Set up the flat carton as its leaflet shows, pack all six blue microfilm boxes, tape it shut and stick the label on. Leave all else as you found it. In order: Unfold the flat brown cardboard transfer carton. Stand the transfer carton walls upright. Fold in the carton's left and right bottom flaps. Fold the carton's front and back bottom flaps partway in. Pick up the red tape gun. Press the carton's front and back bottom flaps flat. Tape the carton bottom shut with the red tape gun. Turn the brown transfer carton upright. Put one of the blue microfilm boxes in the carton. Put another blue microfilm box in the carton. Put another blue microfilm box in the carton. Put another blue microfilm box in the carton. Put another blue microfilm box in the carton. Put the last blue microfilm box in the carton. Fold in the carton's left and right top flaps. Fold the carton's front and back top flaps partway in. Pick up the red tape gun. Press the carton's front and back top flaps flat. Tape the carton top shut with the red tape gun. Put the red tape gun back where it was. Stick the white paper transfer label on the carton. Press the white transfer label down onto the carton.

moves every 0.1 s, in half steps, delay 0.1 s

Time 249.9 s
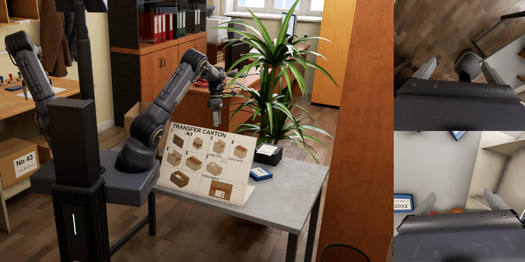C522 R531677710507596474480476405110e499588659 L306652729500600500595500531104e323572655

R567538462503532487500
R567540462501534487500
R566540465501534487500
R564542467501532485500
R566542465503534485500
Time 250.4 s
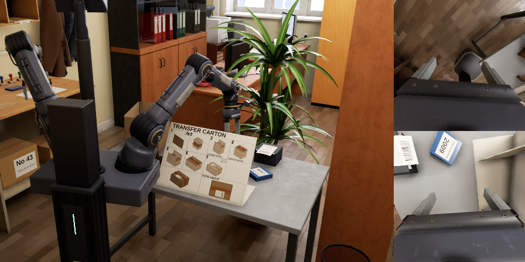C522 R549688701509596473448482416110e505593660 L306652729500600500595500531104e323572655

R564540465503534487500
R565542463501532487500e530536506
R566542465501532485500e532540505
R566542465501534485500
R566542465503534487500
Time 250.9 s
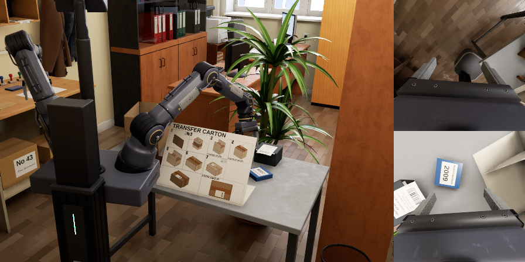C522 R568700691513595471423491437110e512602663 L306652729500600500595500531104e323571655

R555542469504528489500
R536544479502518491500
R518536488501510494500
R505514495
R500500498500500500500
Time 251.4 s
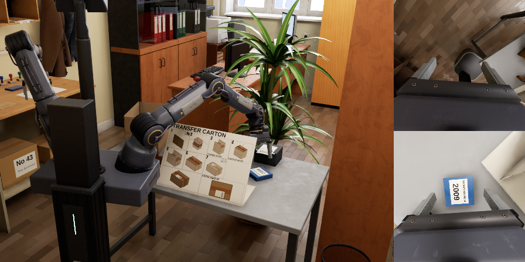C522 R580712685514594469410499456110e518614665 L306652729500600500595500531104e323571655

hold
hold
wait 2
R496498501
hold
hold
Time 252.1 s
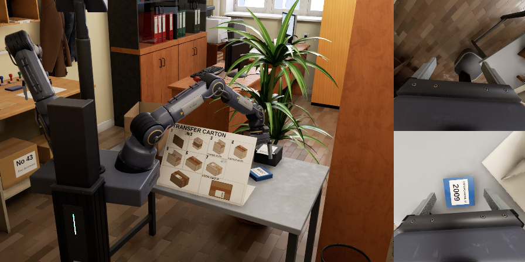C522 R580712685514594469410499456110e518614665 L306652729500600500595500531104e323571655

hold
R497524497
R497552497
R498568498500498500500
R500572498
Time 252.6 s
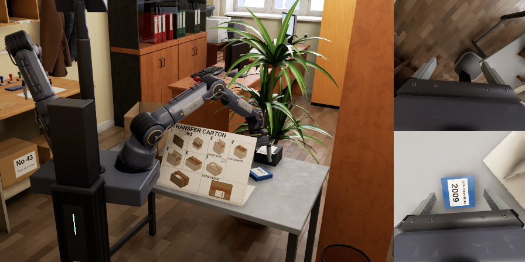C522 R580716685514594469410499456110e519617666 L306652729500600500595500531104e323571655

R499562496
R500540498
R498520498
hold
hold
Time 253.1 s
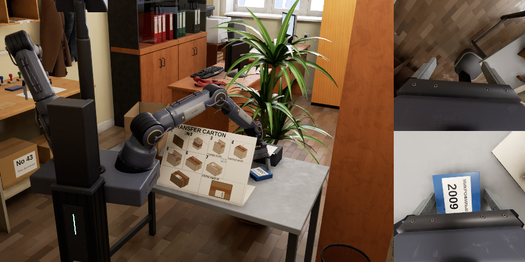C522 R580732685515594469410500456110e521626669 L306652729500600500595500531104e323571655

R498500498500500500480
hold
hold
hold
hold
hold
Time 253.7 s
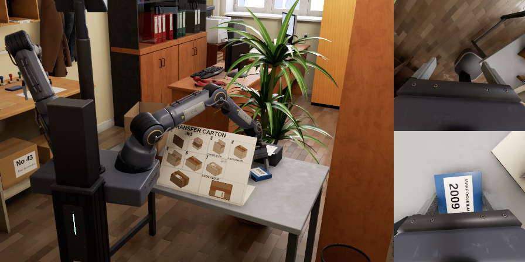C522 R580732685515594469410500456093e521626669 L306652729500600500595500531104e323571655

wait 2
R500496498
R500476498
R500448498
R493418504500496500500
R484402510500492500500e480432482
R466408524500482500500
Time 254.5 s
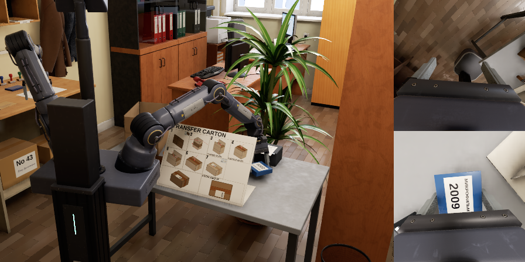C522 R580722685515594469411500454093e519619667 L306652729499600500595501531104e323571655

R449424536500470500500
R440440544500464502500
R439446547500464500500
R437446547500464500500
R434446546500464500500
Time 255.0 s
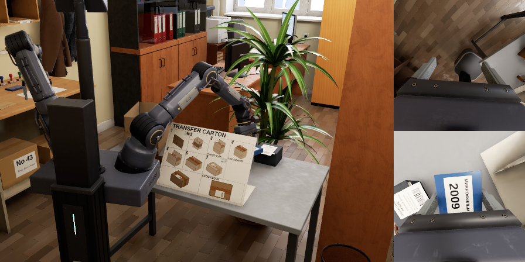C522 R566702695523594475426500432093e509600664 L306652729499600500595501531104e323572655

R438448545500464500500
R437448547500464500500
R437448547498464502500
R437448547498464502500
R435450548500464500500
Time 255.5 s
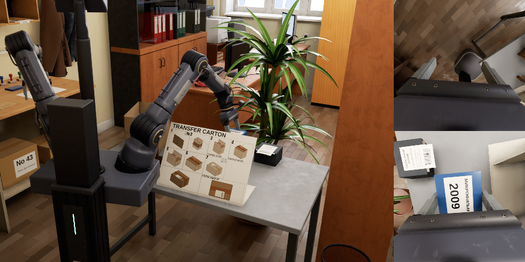C522 R550689707530594483451500413093e499589661 L306652729500600500595500531104e323572655

R435454548502464500500e480480486
R433460548500464500500e486486491
R431468548500464500500
R429476551500464500500
R428484553500464500500
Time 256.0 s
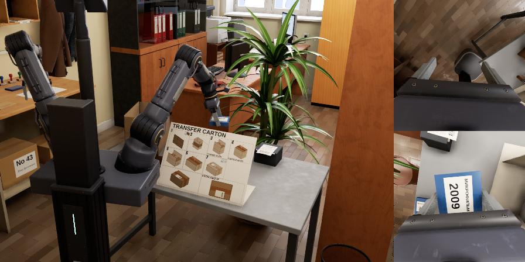C522 R530676722534594496488500401093e493583658 L306652729500600500595500531104e323572655

R424490554500464502500
R424494554500464502500
R423496557502464500500
R423498557502464500500
R422498555500464500500
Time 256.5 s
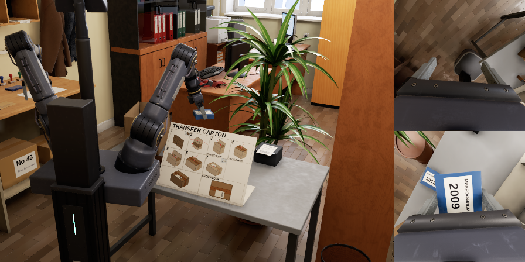C522 R509674738533594508523500403093e488583663 L306652729500600500595500531104e323572655

R422498555500464500500
R422498555500462502500
R422498555500462502500
R424500552502464500500e486520536
R420498555502464500500
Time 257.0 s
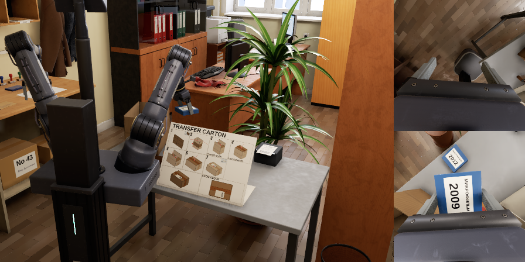C522 R488674754528594518555500417093e483586672 L305652729500600500595500531104e323572655

R422498555500464500500
R424498552500464502500
R422498553502464502500
R420496555502464500500
R422498553500464500500
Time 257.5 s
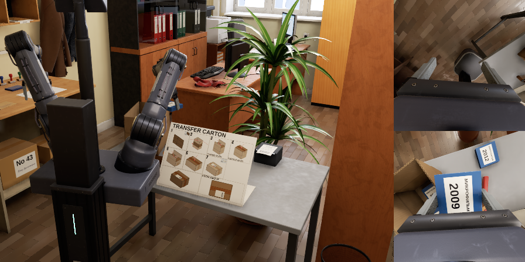C522 R466674769520594527581500441093e477593683 L305652729500600500595500531104e323572655

R420498553500464502500
R424498552502464502500
R423498550502464500500
R436498541502470500500
R455498529502478500500e477534526
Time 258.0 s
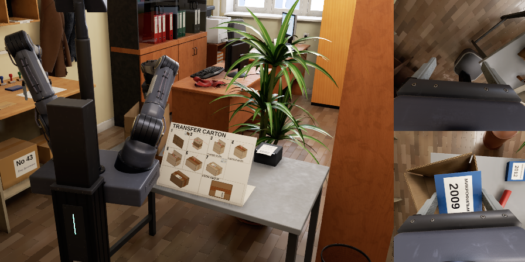C522 R443674785509594532596500472093e467603694 L305652729500600500595500531104e323572655

R479496515
R495498503
R502496498500500502500
R501498496
R502502498
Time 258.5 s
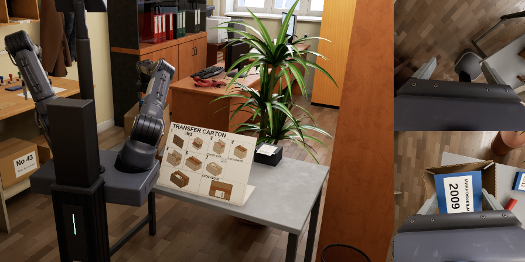C522 R437674789506594533598500482093e463608697 L305653729500600500595500531104e323572655

R502520498
R502542498
R502570498
R502590498
R502600498
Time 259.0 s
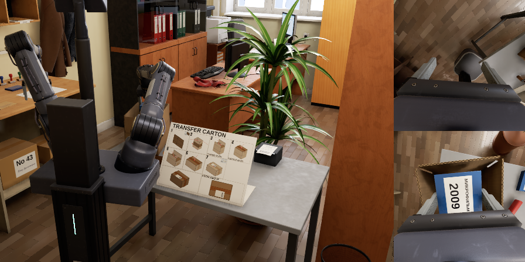C522 R437681789505594533598501482093e464611699 L305653729500600500595500531104e323572655

R501600496
R501598496e499552523
R501598496
R502588498
R500568498502498500500
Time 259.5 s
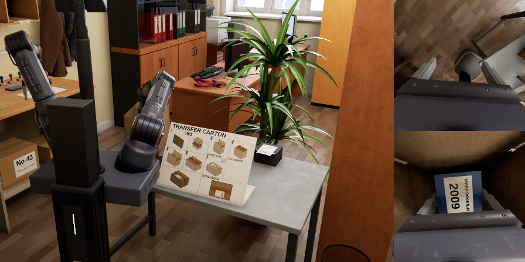C522 R437712789506594533598501482093e463624704 L305653729500600500595500531104e323572655

R502546498
R502526498500500500511
R502510498
hold
hold
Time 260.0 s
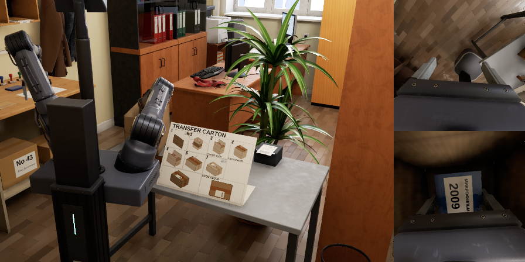C522 R437724789506594533598500482093e462631706 L305653729500600500595500531104e323572655

R502494498
R502474498
R502448498
R502422498
R502404498
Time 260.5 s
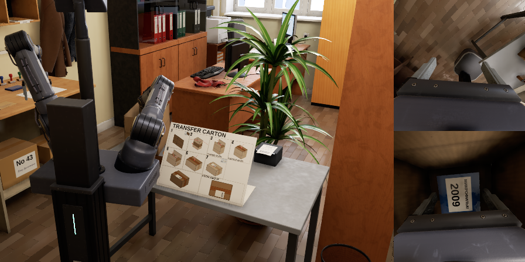C522 R437718789506594534598500482104e462627705 L305653729500600500595500531104e323572655

R500394498e510454481
R502394498
R503396497
R506394499500500500506
R516402496
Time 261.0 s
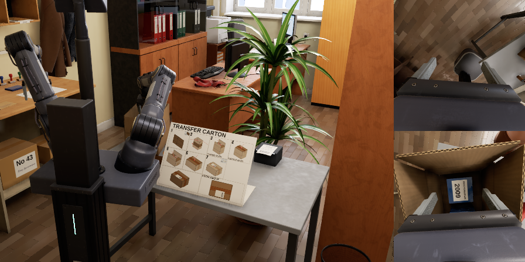C522 R437690789506594534598500482104e464613700 L305653729500600500595500531104e323572655

R533406492500502500500
R559422489500504500500
R581440486500506500500
R593452483500506500500
R596462482500506500500e552486476
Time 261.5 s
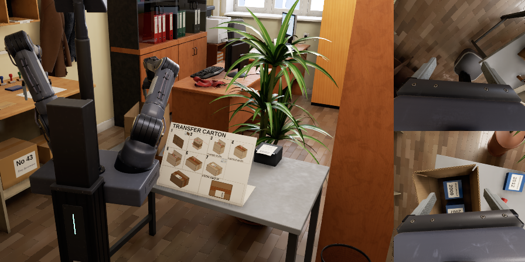C522 R449668787507594533598500480110e470604693 L305653729500600500595500531104e323572655

R598474482500506500500
R604482480500506500500
R602494481500506500500
R600504481500508500500
R596518482500508500500
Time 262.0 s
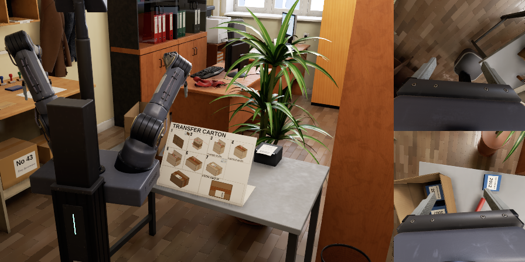C522 R476661783508594533597500474110e484600686 L305652729500600500595500531104e323572655

R595536483500506500500
R583556485500506500500
R569570486500506500500
R559582489500506500500e535536502
R549586489500506500500
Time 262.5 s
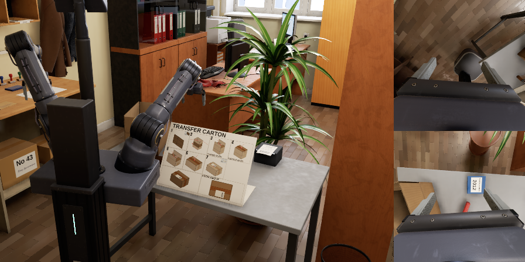C522 R500674779510594532595501468110e494604683 L305652729500600500595500531104e323572655

R549590489500508500500
R547590489502506500500
R547590489502506500500
R547588489500506498500
R533576492
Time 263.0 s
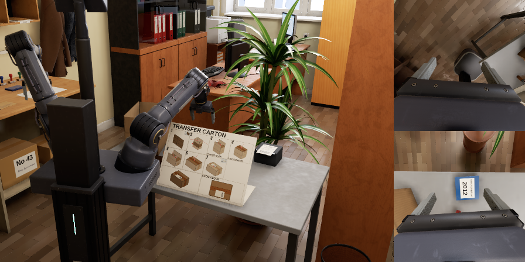C522 R514699777512594532593501463110e501615685 L306652729500600500595500531104e323571655

R518556496500502500500
R505528497
hold
R500498498
hold
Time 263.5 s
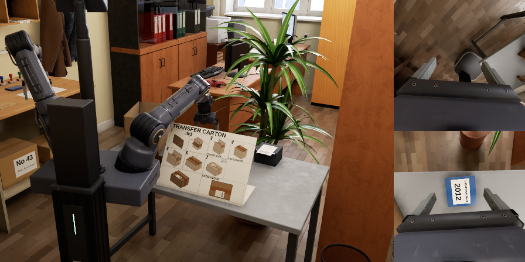C522 R519712776513594531592500461110e503622687 L306652729500600500595500531104e323571655

R500504498
R500524498
R500550498
R500568498e505548513
R502574500
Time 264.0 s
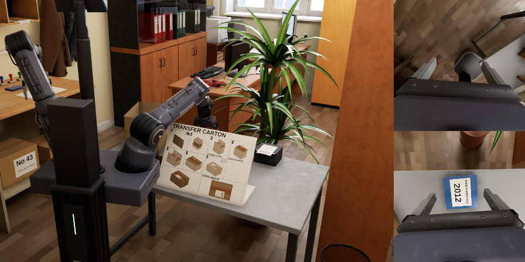C522 R518720776513594531592500461110e503626688 L305652729500600500595500531104e323571655

R502558500
R500540498
R499520496
R500504498
R500500498
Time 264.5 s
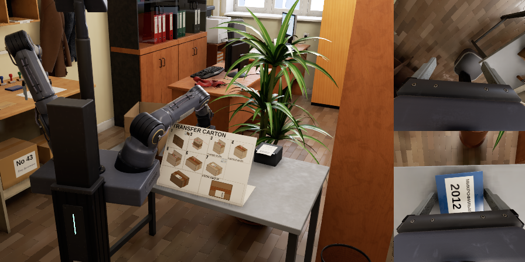C522 R519732776513594531592500461110e503635691 L305652729500600500595500531104e323571655

R500500498502500500480
hold
hold
hold
hold
hold
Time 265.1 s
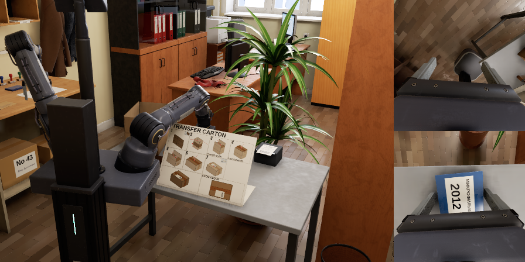C522 R519732776513594532592500461109e503635691 L305652729500600500595500531104e323571655

hold
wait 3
R498496498
R500474498
R500446500
R496418501
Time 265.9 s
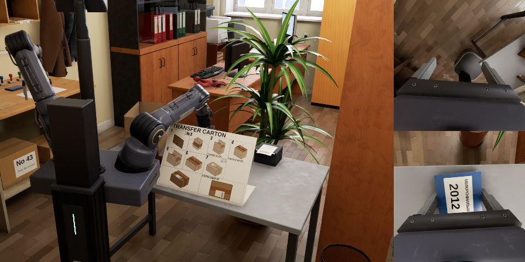C522 R519730776513594531592500461093e503634690 L306653729500600500595500531104e323571655

R488402501500498500500
R472396502500496500500
R454404504498496500500
R445410508498494500500e480456492
R439412510500494500500
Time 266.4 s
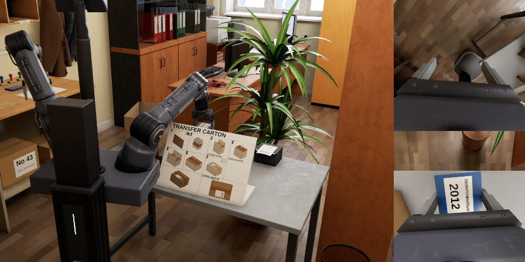C522 R514708776513594532593500462093e501618687 L306652729500600500595500531104e323571655

R438412508500494500500
R436414508500492500500
R430418510500492502500
R425428511500494502500
R415446513500494500500
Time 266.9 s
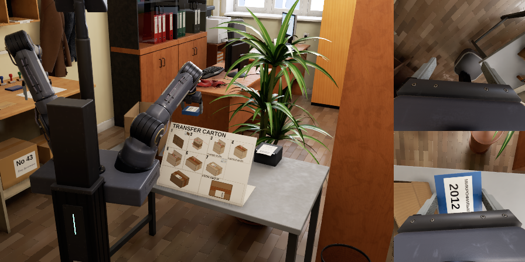C522 R495682780510594532595500469093e493606685 L305652729500600500595500531104e323571655

R405466513500492500500
R399484515500492500500
R395494516502492500500e454506525
R394498514502494500500e453510527
R394498514500494500500
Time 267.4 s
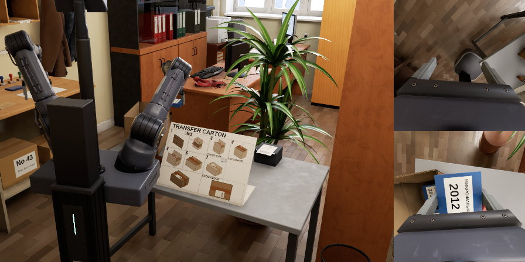C522 R469674784508594533597500476093e481603689 L305653729500600500595500531104e323572655

R397496515500492500500
R398498513500492502500
R416498511
R442498507500496500500
R468498503
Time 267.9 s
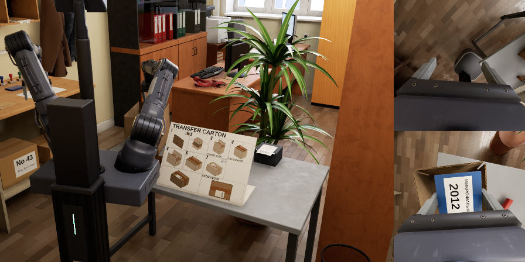C522 R441674788506594533598501481093e466607696 L305653729500600500595500531104e323572655

hold
hold
hold
hold
hold
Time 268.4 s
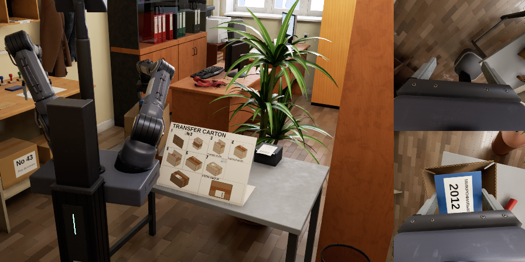C522 R437674789505594533598500482093e463608697 L305653729500600500595500531104e323572655

R503498495
R505498495
hold
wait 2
R502514498
R502536498
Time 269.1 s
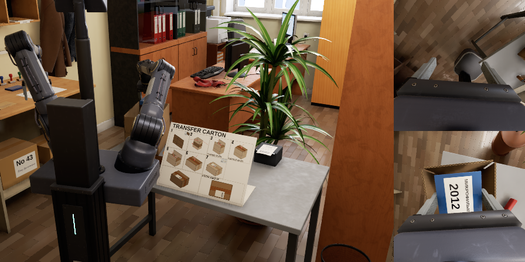C522 R437674789505594533598500483093e463607697 L305653729500600500595500531104e323572655

R502564498
R502586498
R502594498e506540519
R501594496e504544520
R499590496e498544519
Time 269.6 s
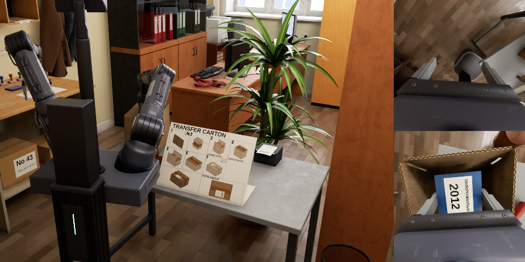C522 R437693789506594533598500483093e464614700 L305652729500600500595500531104e323571655

R499590496
R502576498
R502560498
R502538498
R502522498502500500511
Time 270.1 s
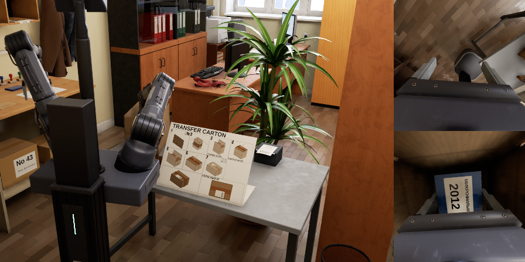C522 R437715789505594533598500483093e463625705 L305653729500600500595500531104e323571655

R502508498
hold
hold
hold
hold
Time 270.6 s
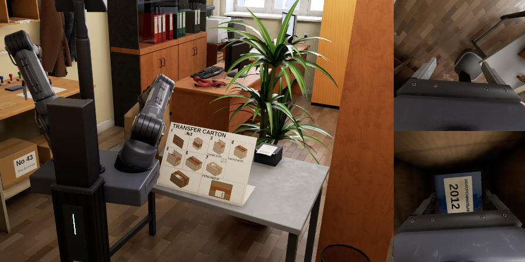C522 R437718789506594534598500483104e462627705 L305653729500600500595500531104e323571655

R502494498 L503498497500498498506
R502472498 L509500496497496497500
R502446498 L516502496494494493500
R502418498 L524504497493492489500
R502398498 L528506496491490488500
R500390498e508458482 L532506495489488486500
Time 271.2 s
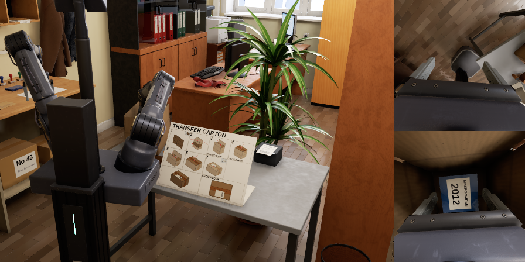C522 R437710789506594534598500483104e463620703 L308653729504600497594497535110e322572657

R502390498498500500506 L536508496487486487500
R505390497498502502500 L536508496486486485500
R505398493497504505500 L536506494488486484500
R507424484491510512500 L536506494488486484500
R509456475483516522500 L536506496488486484500e484514520
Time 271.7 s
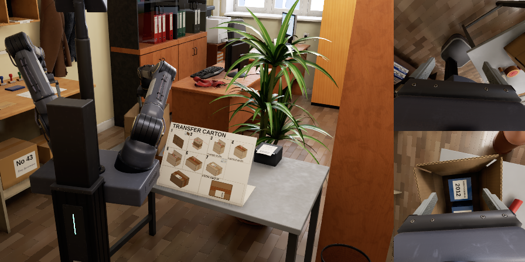C522 R437678788504594533598502481104e465609698 L317656728520597486587489548110e320574662

R512480473481520525500 L536506496486486485500
R510488471481520527500 L536506496486486485500
R510490471481520527500 L536506496488486484500
R510490471481520525500 L536506496488486484500
R510490471481520525500 L536506496488486484500
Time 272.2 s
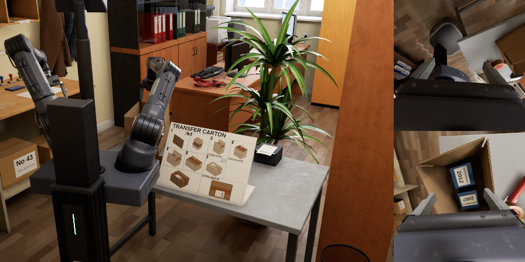C522 R440671782486598517591519463110e471609696 L327658728536591478578483561110e317577667

R510490473481520527500 L534506498488486484500
R510490473481520527500 L534506496488486484500
R508488473481520525500 L534506496488486484500
R510488471481520525500 L536504498486486485500
R510488473481520527500 L536504498486486485500
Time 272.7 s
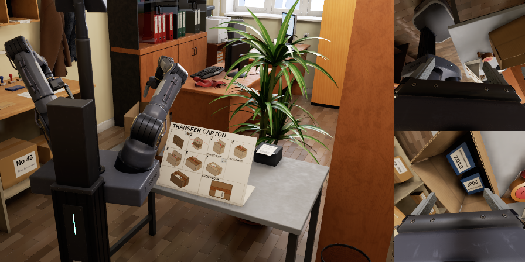C522 R442669775465594504575531442110e479611695 L336660727553581474566481573110e315580671

R510488473480520527500 L536504498488486484500
R508486473481520525500 L534506498488486484500
R508486473481520525500 L534506498488486484500
R508484473481520527500 L534504498488486484500
R511486475481518527500 L533504499488486484500
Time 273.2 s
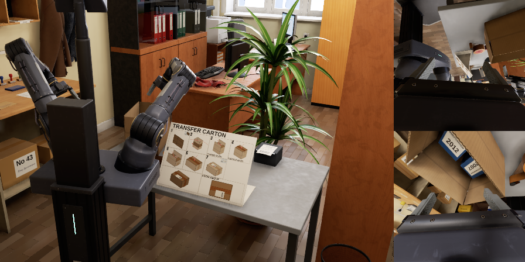C522 R444665768443582497554534423110e488613692 L346662728567569473552482583110e313583675

R511486475481518525500 L533504499488486484500
R509486475481520525500e541516482 L533504499486486485500
R509484477481520527500e541514481 L533504499486486485500
R511484477481520527500e538510479 L533504499488486484500
R511484477481518525500 L533504501488486484500
